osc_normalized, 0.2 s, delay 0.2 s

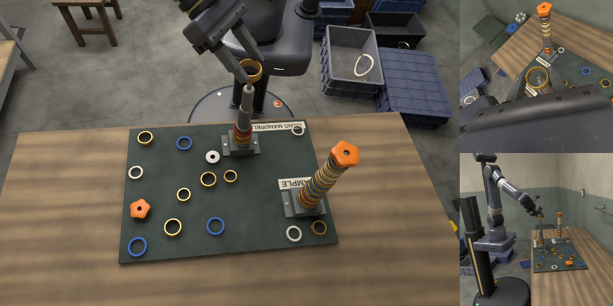R 435 12 299, 27 71 -65, 94 -35 1, 47. Base. Camera 820 31 674, -47 -5 -88, -18 98 4

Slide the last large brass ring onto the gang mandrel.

[0.002, 0.001, -0.229, 0.000, 0.000, 0.000, 0.35, 0.000, 0.000, 0.000]
